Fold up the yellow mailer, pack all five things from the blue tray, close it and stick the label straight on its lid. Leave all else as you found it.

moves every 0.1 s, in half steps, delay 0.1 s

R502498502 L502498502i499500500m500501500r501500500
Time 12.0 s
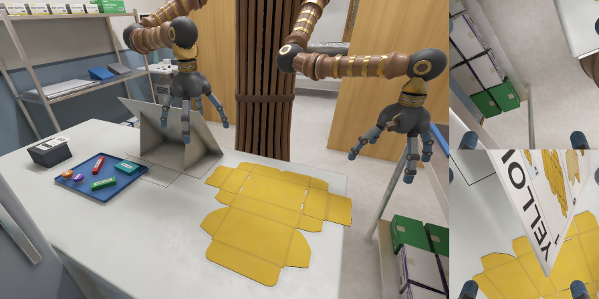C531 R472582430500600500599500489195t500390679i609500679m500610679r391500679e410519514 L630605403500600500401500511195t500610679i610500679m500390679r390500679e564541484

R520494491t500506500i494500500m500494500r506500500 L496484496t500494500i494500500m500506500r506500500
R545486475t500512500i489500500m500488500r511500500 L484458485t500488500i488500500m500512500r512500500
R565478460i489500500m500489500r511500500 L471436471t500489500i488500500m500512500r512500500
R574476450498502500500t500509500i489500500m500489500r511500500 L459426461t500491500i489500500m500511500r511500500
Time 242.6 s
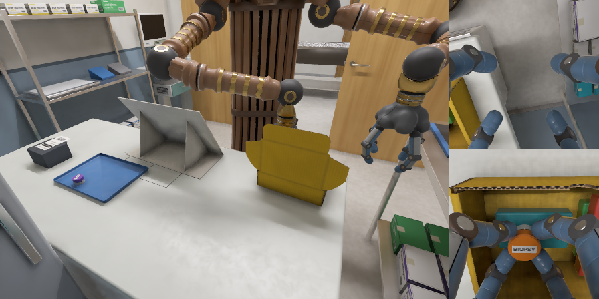C531 R549626419500600500523500403031t500475678i525500678m500526678r475500678e450534447 L626604400500600500600500510089t500554679i555500679m500446679r445500679e700526474

R498498502i481499490r519500490
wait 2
R500498502
R498498502
hold
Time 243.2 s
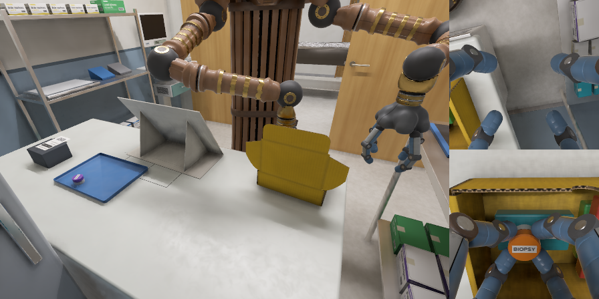C531 R549626419501600500523500403031t500475678i525500678m500526678r475500678e450535447 L626604400500600500600500510089t500554679i555500679m500446679r445500679e700526474

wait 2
Rt500506497i490500495m500491496r510500495
Rt500501500i499500500m500499500r501500500
Rt500499500i501500500m500501500r499500500
Rt500498500i501500500m500502500r498500500
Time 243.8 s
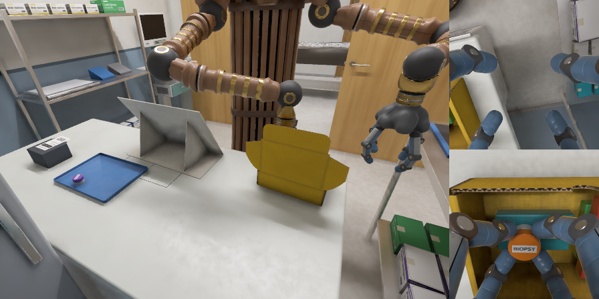C531 R549626419501600500523500403033t500474678i527500679m500527679r474500678e450535447 L626604400500600500600500510089t500554679i555500679m500446679r445500679e700526474

Rt500498499i502500499m500502499r498500499
Rt500497499i502500499m500502499r498500499
Rt500491500i510500500m500508500r491500500
Rt500490501i510500501m500510501r490500501
Ri509500501
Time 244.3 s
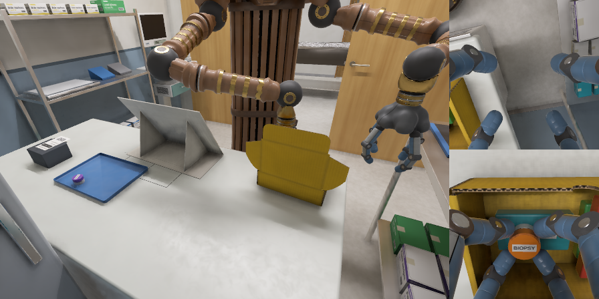C531 R549626419501600500523500403041t500470677i530500678m500530678r470500677e450535447 L626604400500600500600500510089t500554679i555500679m500446679r445500679e700526474

Rt500496501r495500501
hold
hold
hold
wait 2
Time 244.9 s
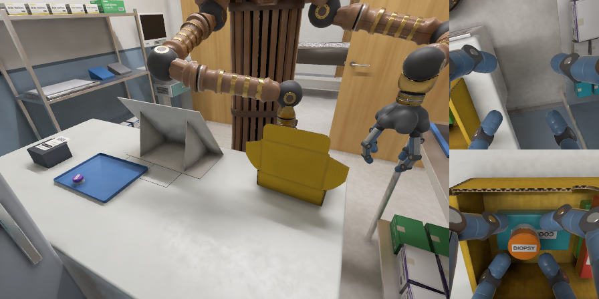C531 R549626419501600500523500403057t500462679i539500679m500539679r462500679e450535447 L626604400500600500600500510089t500554679i555500679m500446679r445500679e700526474

Rr498500501
R498494504
R498486504
R502468510
R509442518
R509424538r501500500e500464490
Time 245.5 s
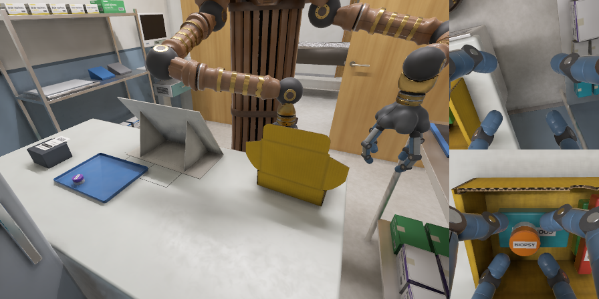C531 R549624419501600500523500403057t500461679i539500679m500539679r460500679e449533447 L626604400500600500600500510089t500554679i555500679m500446679r445500679e700526474

R502416560e492456492
R472416565500502502500
R430418554
R401420545502504500500e403460539
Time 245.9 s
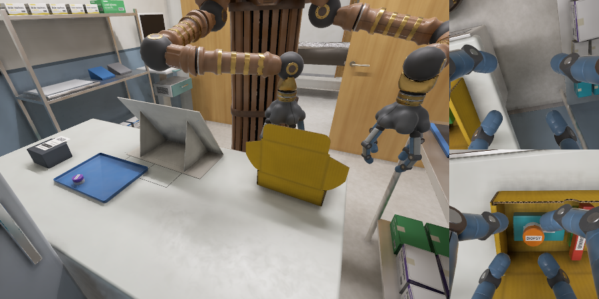C531 R550608429500600499523499403058t500461679i539500679m500539679r461500679e445524446 L626604400500600500600500510089t500554679i555500679m500446679r445500679e700526474

R393420539e399454547
R393420539502504500500e402454555
R395420541502504502500e406454561
R395420541504504502500e408450569
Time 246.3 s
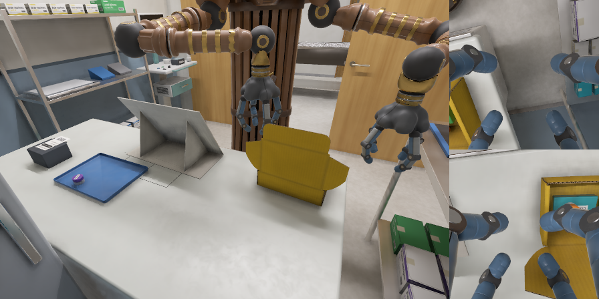C531 R527588439501600498520498402058t500461679i539500679m500539679r461500679e423515457 L626604400500600500600500510089t500554679i555500679m500446679r445500679e700526474

R395422539504504502500
R393424535502506502500
R387428532502506502500
R381436524e419466609
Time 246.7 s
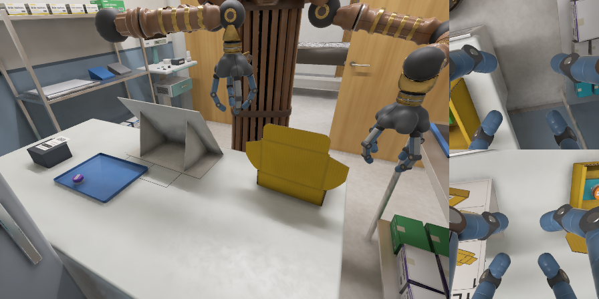C531 R504571447501600499516499401058t500461679i539500679m500539679r461500679e403505474 L626604400500600500600500510089t500554679i555500679m500446679r445500679e700526475

R374446512502504502500e424472616
R370458498502506502500e434488616
R368472486502506500500e447498612
R365484476502506502500
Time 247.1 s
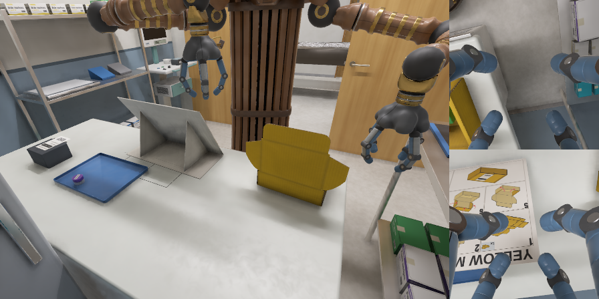C531 R482560450501600499514499401058t500461679i539500679m500539679r461500679e386500500 L626604400500600500600500510089t500554679i555500679m500446679r445500679e700526474

R367494468502506502500
R369502464500506502500
R369514464500506502500e482514561
R369524466498506502500e490514550
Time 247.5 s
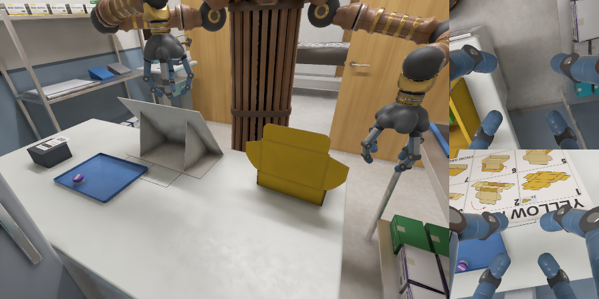C531 R450557443501600500509500400058t500461679i539500679m500539679r461500679e379502520 L626604400500600500600500510089t500554679i555500679m500446679r445500679e700526474

R371534468498506502500e491520542
R375546474498506502500e495524534 Le498494494
R379558478e497528528
R383570482498504504500e499532522
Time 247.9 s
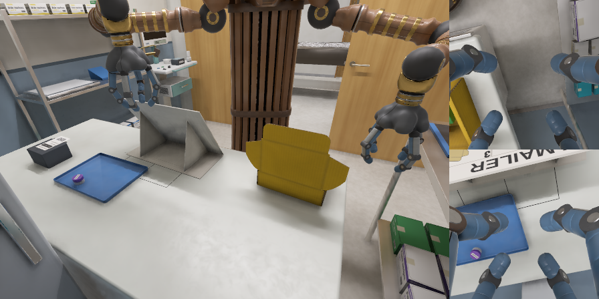C531 R422565437502600500505500400058t500461679i539500679m500539679r461500679e377507531 L626604400500600500600500510089t500554679i555500679m500446679r445500679e700526474

R389580485498506504500e501542518
R393582485498506502500e502540510
R392584487
R392586487498504504500
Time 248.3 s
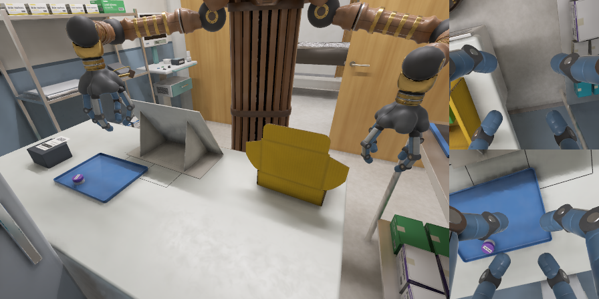C531 R398581433502600500502500400058t500461679i539500679m500539679r461500679e377514535 L626604400500600500600500510089t500554679i555500679m500446679r445500679e700525474

R394584487498506504500e508540488
R396584489e507532482
R398582489498504502500e509532476
R412572491498504502500e509528470
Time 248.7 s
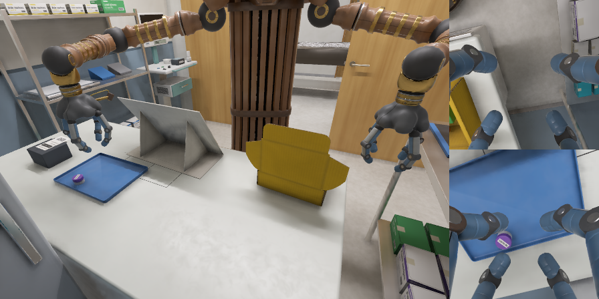C531 R375599430501600501499501400058t500461679i539500679m500539679r461500679e378523534 L626604400500600500600500510089t500554679i555500679m500446679r445500679e700525474

R432554492498504504500e509524474
R458532497
R484512498
R498502502
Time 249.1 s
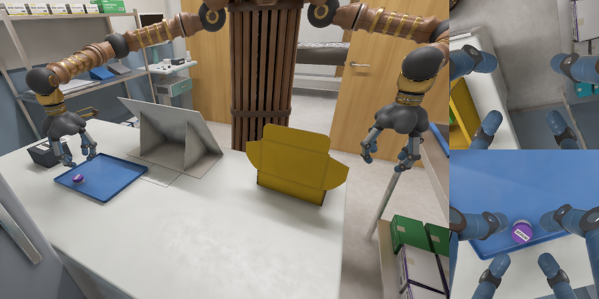C531 R359612428501600500497500400058t500461679i539500679m500539679r461500679e380528529 L626604400500600500600500510089t500554679i555500679m500446679r445500679e700525474

hold
hold
hold
R490520490t500503500i497500500m500497500r504500500
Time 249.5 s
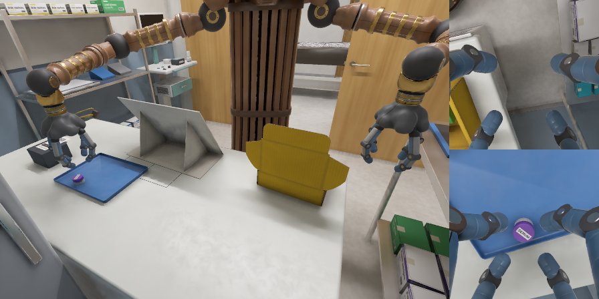C531 R359612428500600500497500400058t500461679i539500679m500539679r461500679e380528529 L626604400500600500600500510089t500554679i555500679m500446679r445500679e700525474

R479542481t500502499i497500499m500496499r505500498
R479554479t500507497i490500496m500490496r511500495
R479552481t500501500i499500500m500499500r502500500
R488544490t500505499i493500498m500493498r507500498e513518470
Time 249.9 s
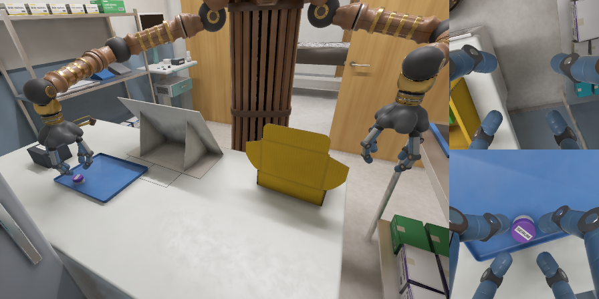C531 R356618425501600500497500400053t500464678i536500678m500536679r465500679e382532524 L626604400500600500600500510089t500554679i555500679m500446679r445500679e700525474

R496532496t500508497i489500495m500488495r512500495e509514482
R500526502t500500501i500500501m500499500r499500500e508514488
R504526502t500496502i506500503m500506503r493500503e508514490
R502516502
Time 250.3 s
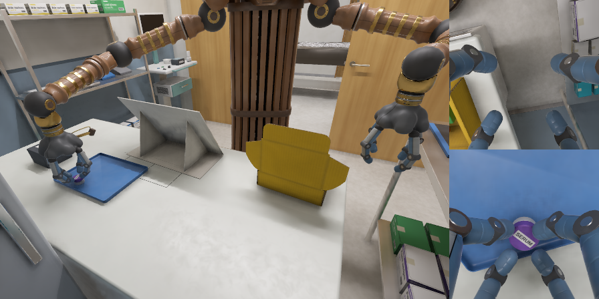C531 R353628422501600500497500400035t500471676i527500675m500526675r475500675e384535520 L626604400500600500600500510089t500554679i555500679m500446679r445500679e700525474

hold
hold
Rm499503501r499500500
Rt500503500i497500500m499499501r503500500
Rt500508500i492500500m499493501r508500500
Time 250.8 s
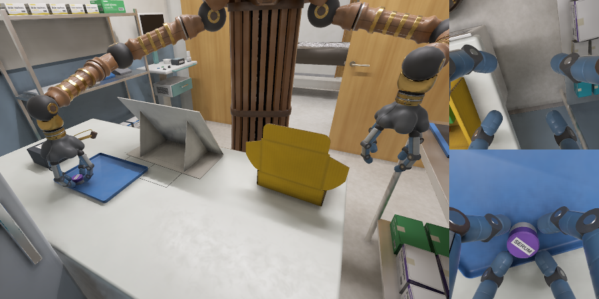C531 R353631423500600500497500400048t500465679i535500679m501533678r466500679e385536520 L626604400500600500600500510089t500554679i555500679m500446679r445500679e700525474

Rt500512500i488500500m499489500r512500500
Rt500502499i497500499m500497499r503500499
Rt500506497i490500496m500490495r510500496
Rt500510494i485500492m500485492r514500492
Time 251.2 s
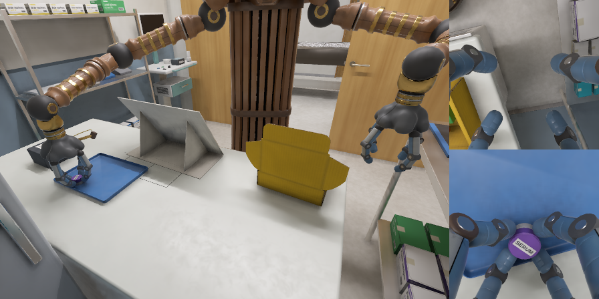C531 R353631422500600500497500400035t500472679i528500679m500527679r473500679e385536520 L626604400500600500600500510089t500554679i555500679m500446679r445500679e700525474

Rt500513494i482500491m500482491r518500491
hold
Ri483501492m500482492
Ri482501491m500482491
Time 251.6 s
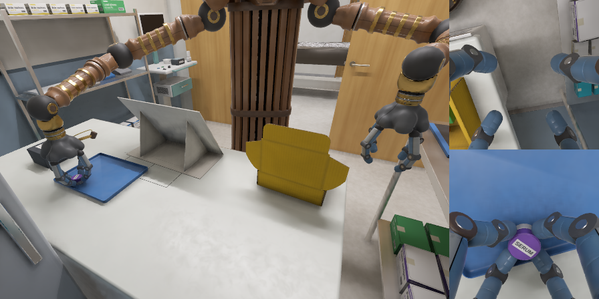C531 R353631423500600500497500400031t500474678i526499678m500525678r475500678e385536520 L626604400500600500600500510089t500554679i555500679m500446679r445500679e700525474

hold
hold
R502492502
R502474502
R502448502
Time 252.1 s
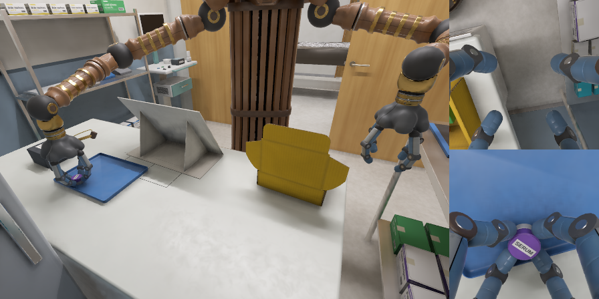C531 R353631423500600500497500400031t500474678i526500678m500525678r475500678e385536520 L626604400500600500600500510089t500554679i555500679m500446679r445500679e700525474

R506422502r517500491
R514404504t500512494m500481490r518500491e484452508
R540400511500498500500i481501490e483452523
R571406518e485460532
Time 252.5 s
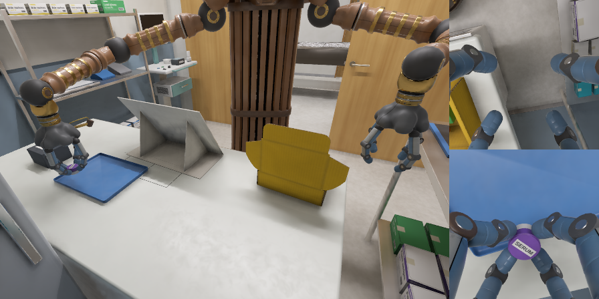C531 R355616423500600500497499400031t500474678i526500678m500525678r475500678e382529523 L626604400500600500600500510089t500554679i555500679m500446679r445500679e700525474

R593414523500496498500e487466532
R603418527e489468526
R609422529502496498500e493472518
R609422527502496498500e494470510
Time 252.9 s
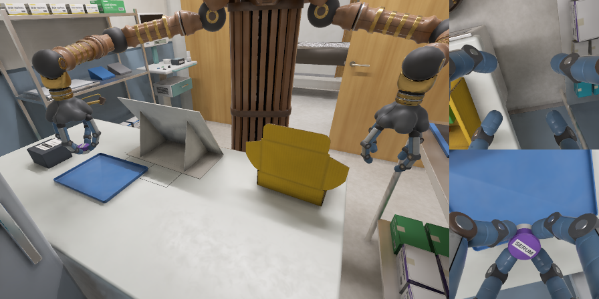C531 R373597427499600499499499400031t500474678i526500678m500525678r475500678e378521532 L626604400500600500600500510089t500554679i555500679m500446679r445500679e700525474

R609422527502496496500e494464506
R609422529502496496500
R609420527502496498500
R609422527502496498500
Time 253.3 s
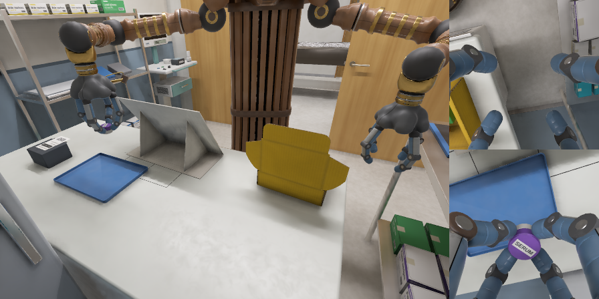C531 R396580433499600499502499400031t500474678i526500678m500525678r475500678e377513536 L626604400500600500600500510089t500554679i555500679m500446679r445500679e700525474

R613430529502496496500e501470478
R617438530502496496500e503466470
R621448532502494498500e503470466
R625456534502494498500e507478454
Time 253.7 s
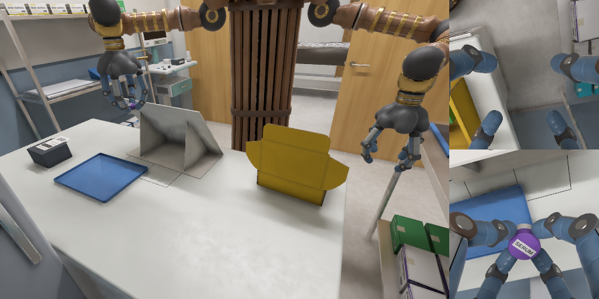C531 R416566437499600499504499400031t500474678i526500678m500525678r475500678e377506533 L626604400500600500600500510089t500554679i555500679m500446679r445500679e700525474

R627468536502496496500e508484446
R629480538502496496500e514490438
R629488538502494498500e516486429
R631496540502494498500e523492415
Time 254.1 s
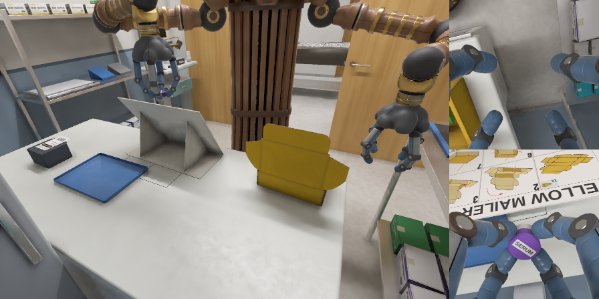C531 R447558446499600499508499400031t500474678i526500678m500525678r475500678e378501523 L626604400500600500600500510089t500554679i555500679m500446679r445500679e700525474

R633504536502496496500e531494405 Le496504496
R633510530502496496500e539496395
R631520520502494498500e552506380
R630528506500494498500e568506372
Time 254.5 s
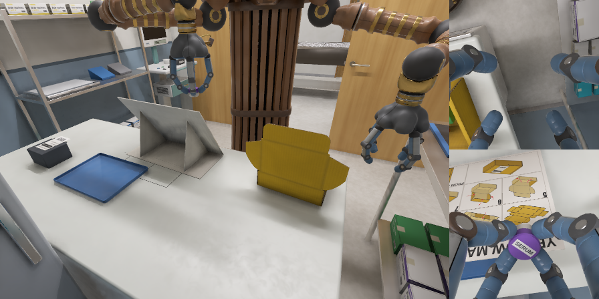C531 R475559453499600500512500401031t500474678i526500678m500525678r475500678e385499504 L626604400500600500600500510089t500554679i555500679m500446679r445500679e700525474

R628544494500496496500e578516376
R621552480500496496500
R613560468500496498500
R607566461500496498500
